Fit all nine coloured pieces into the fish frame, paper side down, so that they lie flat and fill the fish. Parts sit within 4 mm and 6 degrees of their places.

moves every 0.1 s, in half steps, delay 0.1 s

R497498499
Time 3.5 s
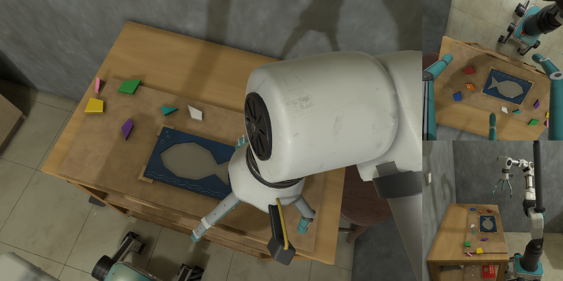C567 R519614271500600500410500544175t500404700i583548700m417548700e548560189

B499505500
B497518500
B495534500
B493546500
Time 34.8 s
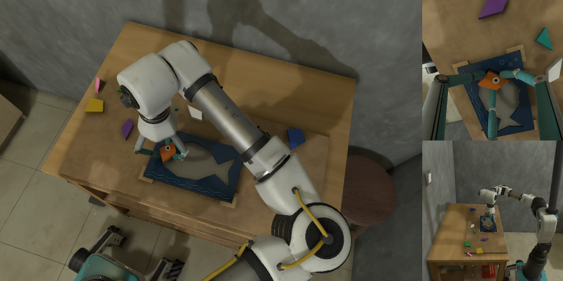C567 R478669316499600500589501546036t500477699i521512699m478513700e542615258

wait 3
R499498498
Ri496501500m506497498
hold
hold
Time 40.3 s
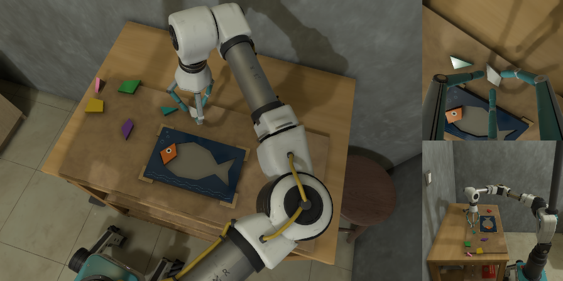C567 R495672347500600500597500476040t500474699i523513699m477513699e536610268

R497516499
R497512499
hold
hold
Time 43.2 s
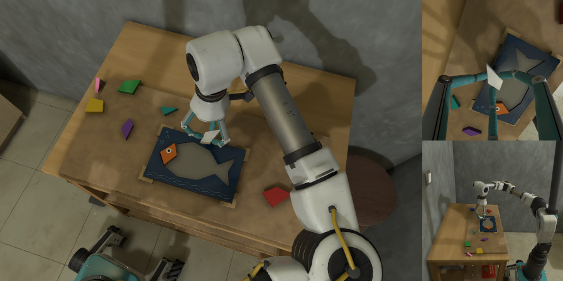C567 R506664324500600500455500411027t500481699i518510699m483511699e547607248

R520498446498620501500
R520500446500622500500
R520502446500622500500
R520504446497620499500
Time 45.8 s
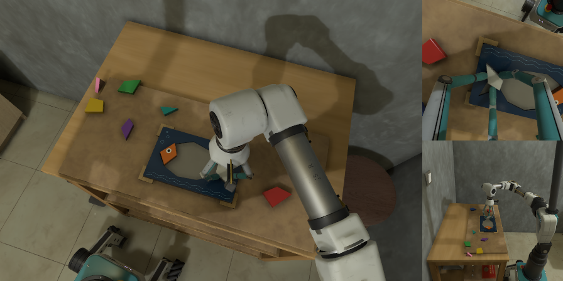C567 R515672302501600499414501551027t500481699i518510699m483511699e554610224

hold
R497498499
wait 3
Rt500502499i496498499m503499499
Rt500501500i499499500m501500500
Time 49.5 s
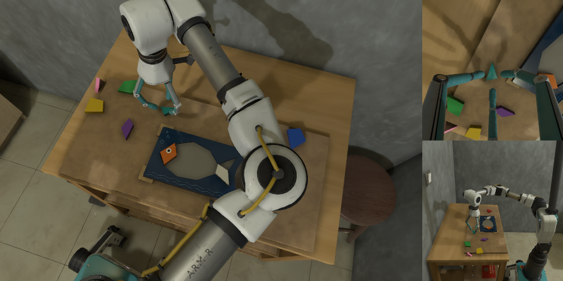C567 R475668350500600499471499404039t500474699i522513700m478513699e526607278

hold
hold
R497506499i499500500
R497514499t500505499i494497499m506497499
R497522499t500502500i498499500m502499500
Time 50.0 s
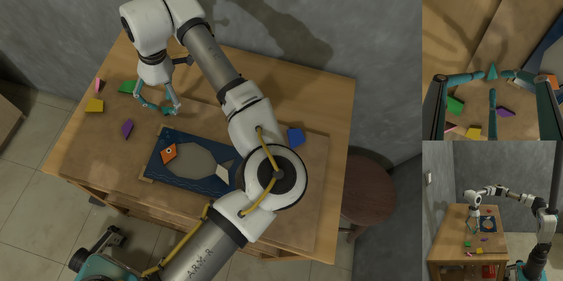C567 R474669350500600500471500404039t500474699i522513700m478513699e526607278

R497524499t500501500i498499500m502499500
R497522499t500505499i493496498m506496498
R497520499t500501500i498499500m501499500
R497514499t500504499i495497499m506496499
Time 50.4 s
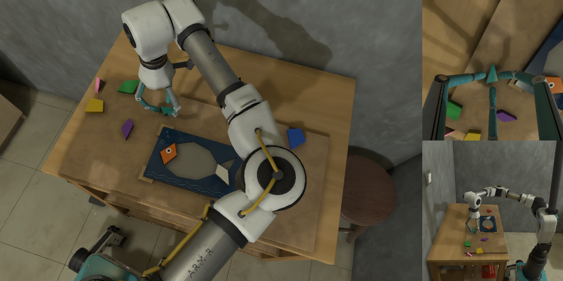C567 R474673350500600500471500404029t500478699i517510699m482510699e527609278

R497510499t500498501i504502501m497502501
R497506499i504502501
hold
hold
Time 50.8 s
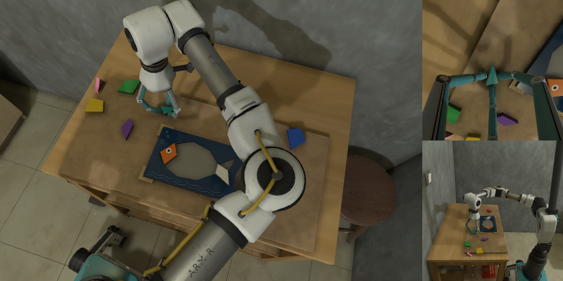C567 R474675350500600500471500404028t500478699i517510699m483510699e527610278

hold
Rt500503500i498499500m501499500
Rt500505500i496498500m506496500
Rt500505500i496498500m508495500
Rt500505500i496498500m503498500
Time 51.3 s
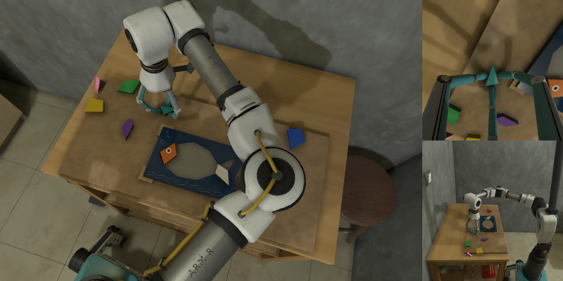C567 R474675350500600500471500404025t500481699i517510699m483509699e527610278

Rt500505500i496497500m503499500
Rt500502499i498499499
R499494498t500503498i495496498m506496498
R499478498
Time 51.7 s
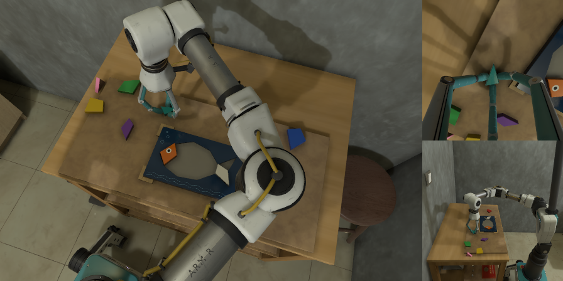C567 R474675350500600500471500404019t500484700i515509700m487508700e527610278

R504458494500498500500i495497498
R523446473500490500500
R549444448500482500500
R579454420500474500500
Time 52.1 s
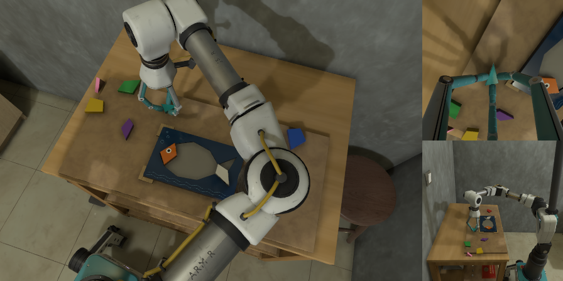C567 R476669348500600500474500404018t500484699i514508699m488507699e528608277

R597464401500468500500
R607476390500464500500
R610486387500462500500
R608496388498464501500
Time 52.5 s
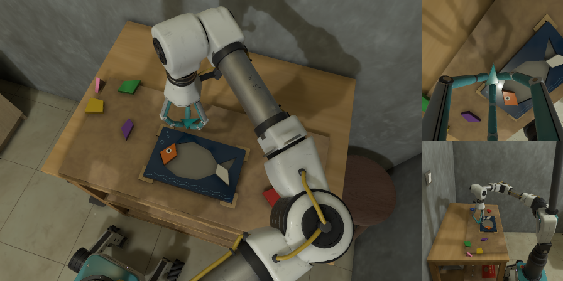C567 R493664332500600501492501400018t500484699i514508699m488507699e540607261

R603502392497464499500e556512369
R593508403497468499500e543510379
R578514418499472498500
R555522441499480498500
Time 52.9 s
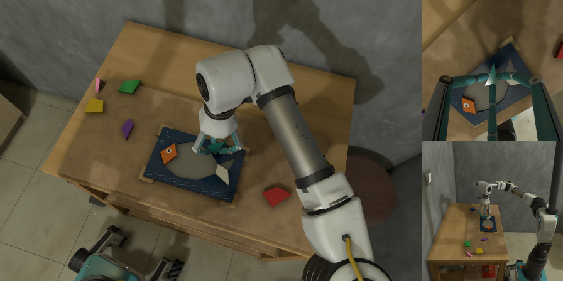C567 R511665314499600501512501401018t500484699i514508699m488507699e551609239

R533528461
R516522482497494499500
hold
hold
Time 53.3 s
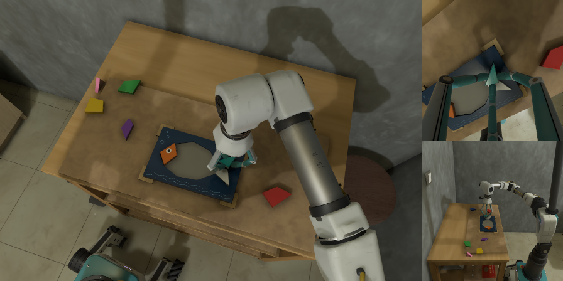C567 R517669308500600500519500402018t500484699i514508699m488507699e553611228

hold
R496498500500496500500
R495500498500492500500
hold
R497502499
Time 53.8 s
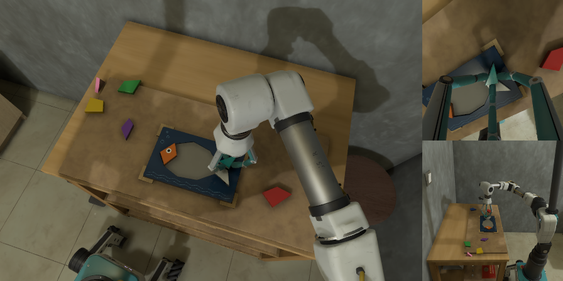C567 R517669308500600500521500402018t500484699i514508699m488507699e553611228

R497502499
R497504499
R497504499
hold
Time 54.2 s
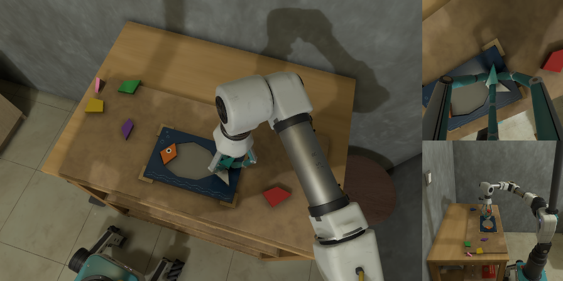C567 R517670308500600500523500403018t500484699i514508699m488507699e553612228

R497502499
hold
R497500499
hold
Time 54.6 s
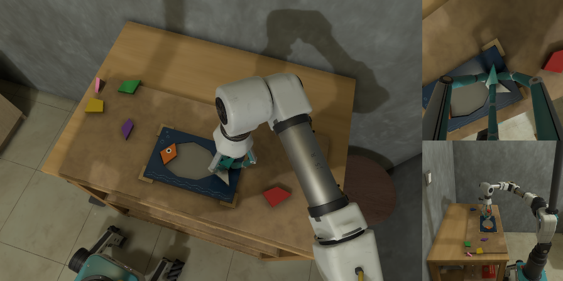C567 R517671308500600500523500403018t500484699i514508699m488507699e553612228

hold
Rt500502500i498499499m503499499
Rt500499500i500500501m500500501
Ri501500500m499500500
Rt500498500i501501500m498501500
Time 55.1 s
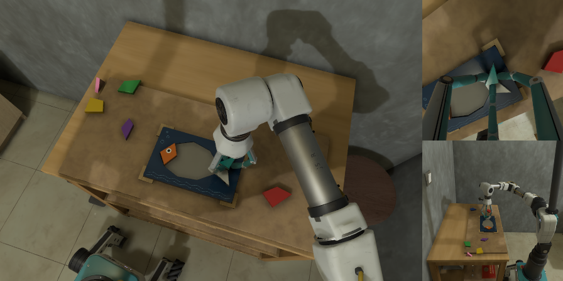C567 R517671308500600500523500403019t500483699i515509700m487507700e553612228

Rt500498500i502501499m498501499
Rt500497500i502502500m497502500
Rt500498500i502501500m496502500
Rm497502500
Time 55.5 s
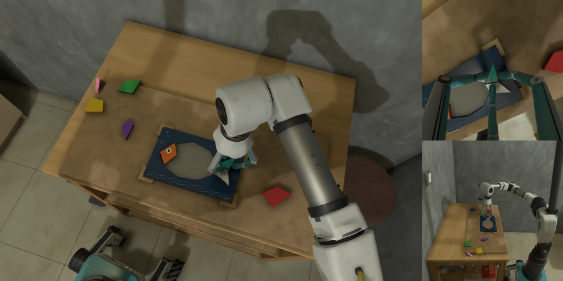C567 R517671308500600500523500403025t500480699i517510699m485508699e553612228

Ri501500500
Rt500499500m499501500
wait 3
R494480501t500502500i498499500m502499500
R487462506500498500500t500506499i492496498m508496498
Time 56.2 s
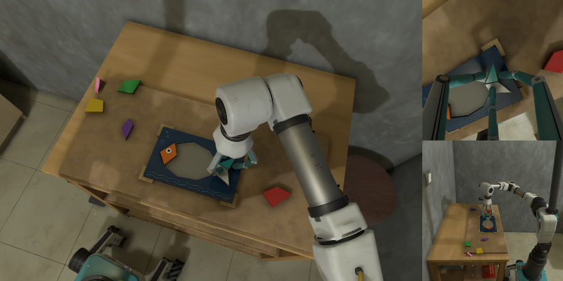C567 R517671308500600500523500403029t500478699i518510699m482511699e553612228

R461452526500494500500t500501500i498499500m502499500
R429456546500490500500i502501501m498501501
R397468569500486500500i504502501
R378476581500484500500e457480621
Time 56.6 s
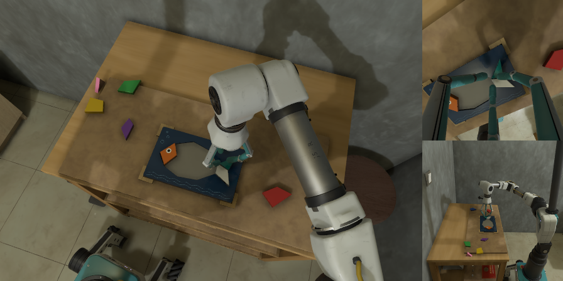C567 R512665311500600500526500403024t500481699i515509699m485509699e552610234

R369482585500484500500e445478629
R366486589502484499500
R364490590502484499500
R364494590502482499500
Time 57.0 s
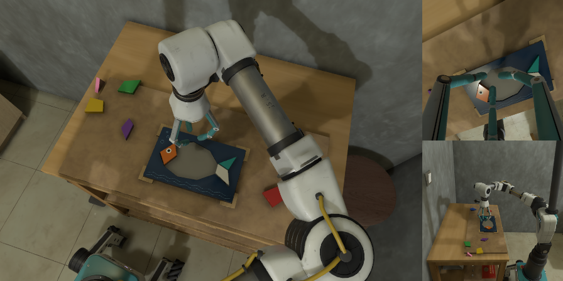C567 R491662325500600499534499406027t500480699i517510699m483510700e543606256

R364494590503482501500
R364496588503482501500
R364498588503484501500
R364500588502484499500
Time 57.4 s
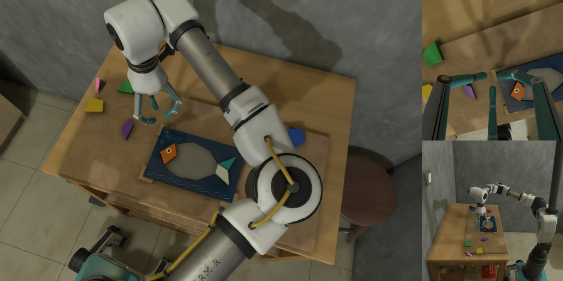C567 R469661340500600499544500410027t500480699i517510699m483510700e528604276

R364502590502482499500
R366504589502482499500
R368508588503482501500
R373512584503484501500
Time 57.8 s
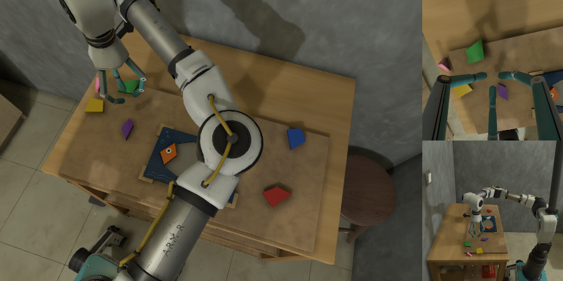C567 R447662355500600499553499415027t500480699i517510699m483510700e507603293

R384514574503486501500
R403518562503488501500
R430524544503490501500
R456528528
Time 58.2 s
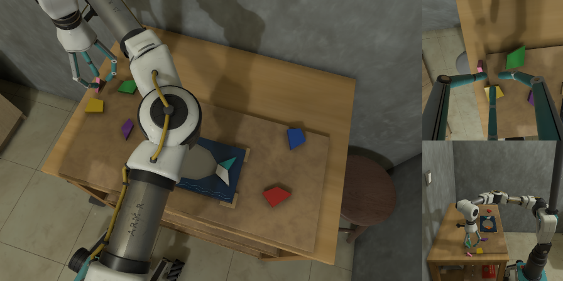C567 R427664369500600499560499420027t500480699i517510699m483510700e485604302

R478522514
hold
R496502500502500499500
hold
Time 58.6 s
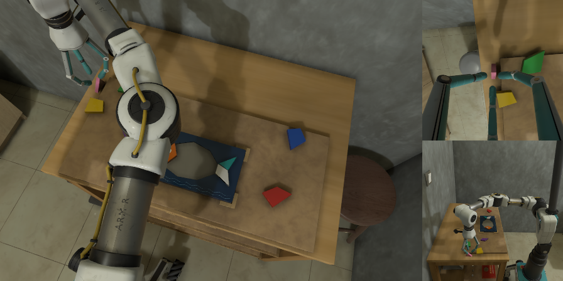C567 R421668373499600500562500422027t500480699i517510699m483510700e478605304

hold
R502506499500502500500
R504514500500504500500
R504524500
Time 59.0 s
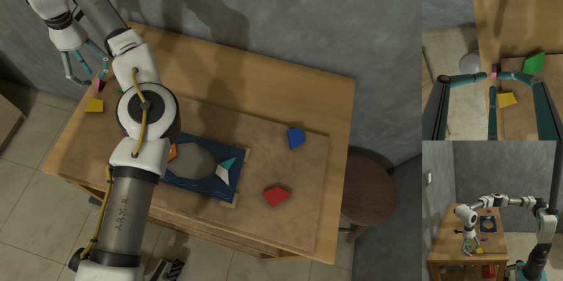C567 R421668373500600500562500421027t500480699i517510699m483510700e478605304

R502524499500504500500
R499524498
R497520499
R497518499
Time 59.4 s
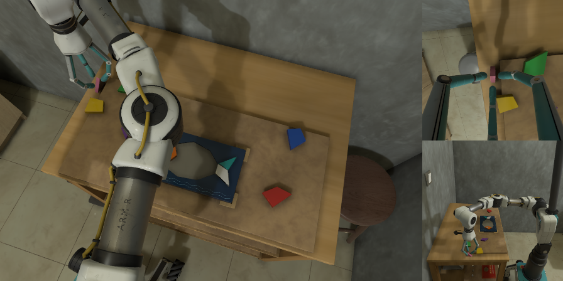C567 R422673373500600500560500420027t500480699i517510699m483510700e479608304

R497512499
hold
R499502498
hold
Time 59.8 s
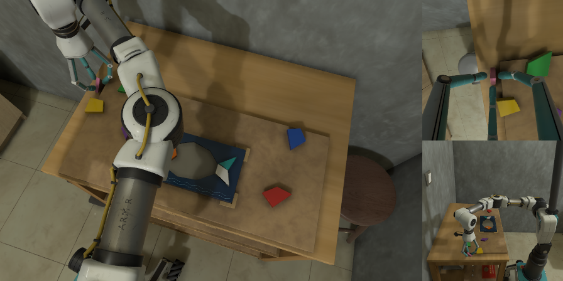C567 R422675373500600500560500420027t500480699i517510699m483510700e479609304

hold
hold
Rt500501501i499499501
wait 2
Rt500501501
Ri499499501
Rt500501500i499499500
Rt500503500i498499500
Ri497499500
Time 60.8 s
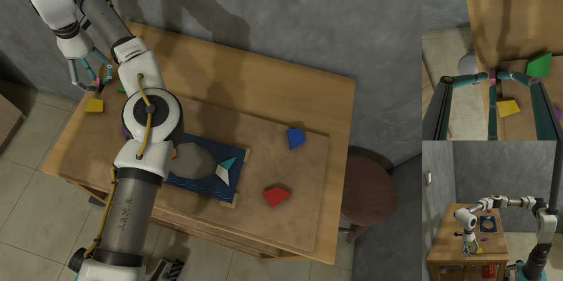C567 R422675373500600500560500420023t500483701i515508701m483510700e479609304

Rt500502500i498499500
Rt500503500i498499500
Rt500503499i497499499
Rt500503499i497499499
Rt500503499i498498499
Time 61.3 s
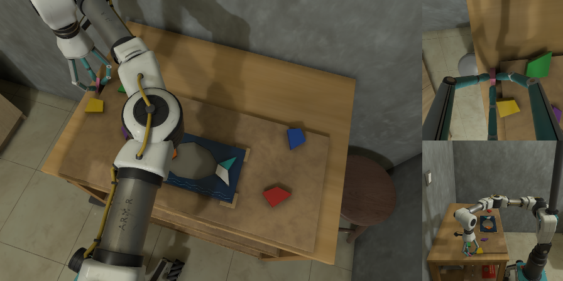C567 R422675373500600500560500420018t500487700i512507700m483510700e479609304

hold
hold
Rt500502500
R497486499
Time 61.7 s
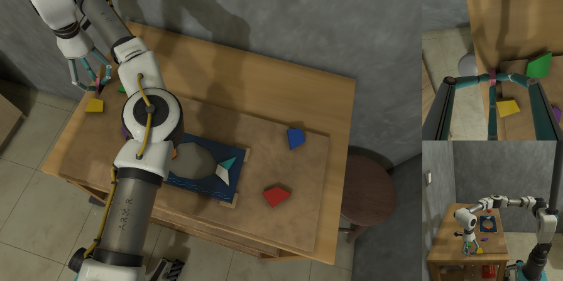C567 R422675373500600500560500420017t500488700i512507700m483510700e479609304

R497466499t500503500
R511440491502500506500t500503499
R534420479506500513500
R570418461511500526500
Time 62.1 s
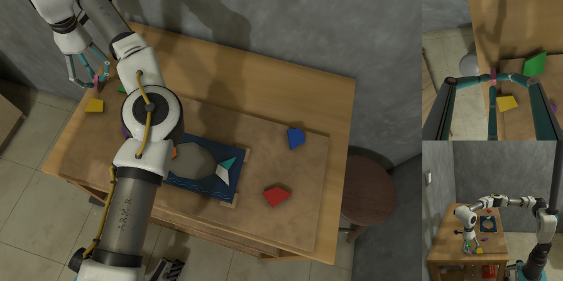C567 R423670373498600500560501420017t500489700i512508700m483510700e480607304

R607432445517500539500
R635454428522500550500
R652480418525500557500
R655504415524500559500
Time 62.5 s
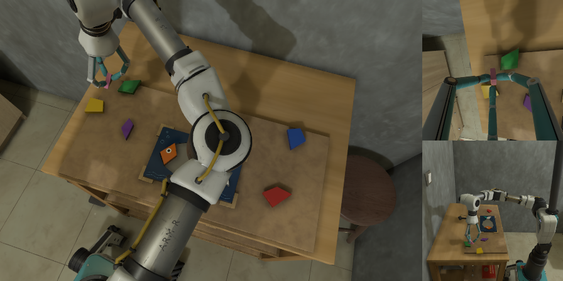C567 R439659365477597511557523421017t500489700i512508700m483510700e507608293

R648526418523500558500
R628546429520500550500
R597564447515500539500
R561568465511500526500
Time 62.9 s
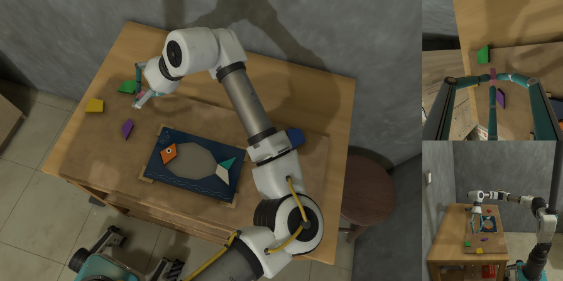C567 R461663352448582523545550426017t500489700i512508700m483510700e538627264

R530562483
R509546492
hold
R497510499
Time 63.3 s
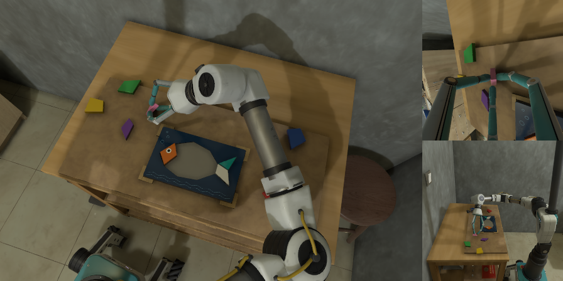C567 R467672349441576526541556428017t500489700i512508700m483510700e543638251

hold
hold
Rt500501500i499499500
Rt500501500i500499500
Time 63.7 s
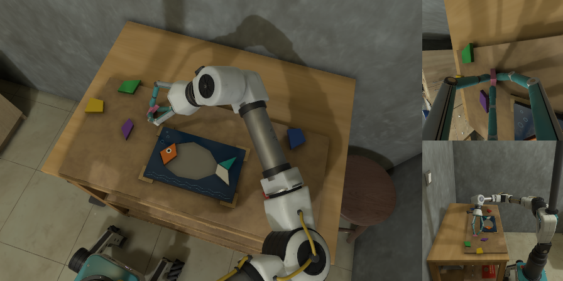C567 R467673349441576526541556428017t500489700i512508700m483510700e543639251

R501494497t500499500i501500500
R503492497t500498500i501501500m498501500
R508488494t500497500i502501500m497502500
R512484493t500497500i503501500m497502500
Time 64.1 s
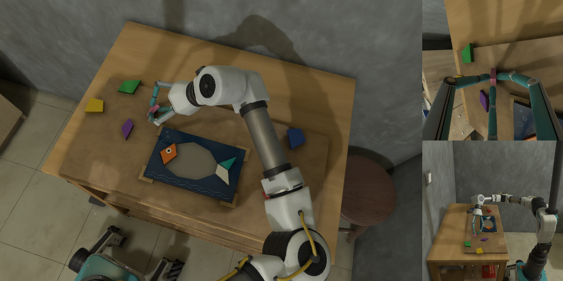C567 R467673349441577526541556428020t500487700i513509701m482511700e543639251

R518478490t500490499i506503499m494504500e511486484
R521474489i506503499m495503500
R521472489500496496500m498501500
R516470491502492488500m502499500
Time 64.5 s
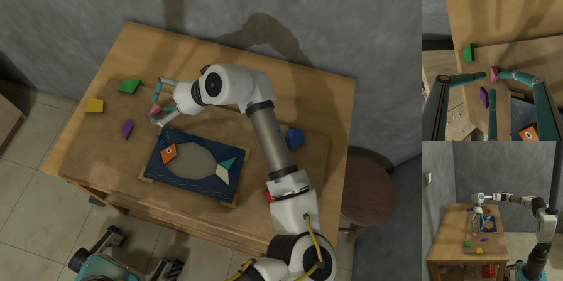C567 R471669348441577526541556428036t500477699i520512700m476514700e545636249

R504472498501482473500m503498500
R491476504501472458500i500499500m503498500
R476480510500460445500
R470484515499452437500
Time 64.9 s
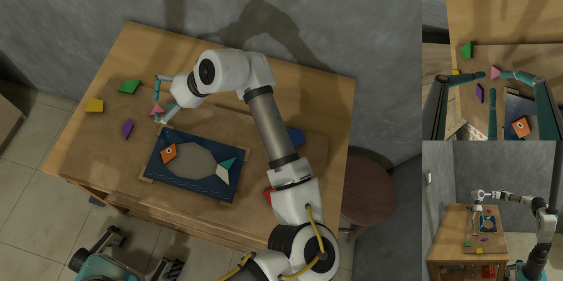C567 R472666347451585521557549434034t500477699i521512700m479512700e544631253

R466488517496448436500
R466494517493448438500
R470498515489452444500
R473502514488458453500
